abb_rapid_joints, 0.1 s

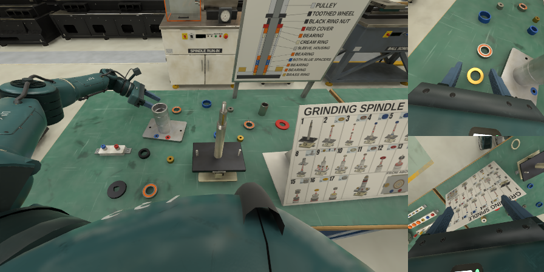R joints -14 135 32 100 -45 93 -150, 386 -306 391, 0 0 -100, 0 100 0, 110. L joints 74 46 -101 35 -25 66 -98, 607 377 43, 33 -67 -66, -90 -44 0, 62. Torso joints 429. Base. Head 15 50. Camera 104 20 502, 62 17 -77, 26 -97 0
T_ROB_R: MoveAbsJ [-13.5,134.8,32.3,99.9,-45.1,92.9,-150.4], vmax, fine, tool0;
T_ROB_R: g_MoveTo 110.0;
T_ROB_L: MoveAbsJ [74.3,46.3,-101.2,35.5,-24.5,65.6,-98.0], vmax, fine, tool0;
T_ROB_L: g_MoveTo 62.1;
Set_torso [428.6];
Set_base [0.0,0.0,0.0];
Set_head [15.1,50.0];

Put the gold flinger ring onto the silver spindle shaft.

T_ROB_L: MoveAbsJ [73.9,46.3,-101.1,35.5,-24.5,65.4,-98.3], vmax, fine, tool0;
Set_base [-0.3,0.1,0.0];
